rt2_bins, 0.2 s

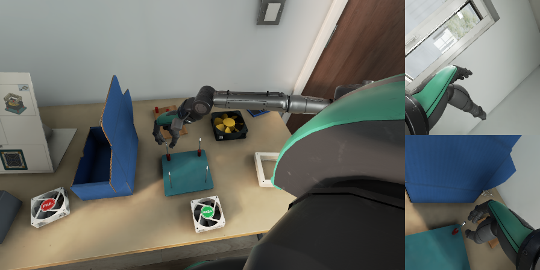R 475 -233 57, -4 16 -99, 92 39 2, 23, tips 15 27 125, 24 66 125, 7 66 126, -10 41 66, -21 39 59. L 405 436 742, 99 -7 15, -3 -96 -27, 96, tips 15 12 123, 21 -106 124, 4 -106 125, -13 -107 122, -28 -104 102. Base. Head -39 46. Camera 87 -51 566, 50 -44 -75, -63 -78 4

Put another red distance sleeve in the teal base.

0 161 113 131 133 130 99 195 128 128 128 128 128 128 128 128 128 128 128 128 128 128 128 128 128 128 128 128 128 0 128 128 128 128 128 128 128 128 128 128 128 128 128 128 128 128 128 128 128 128
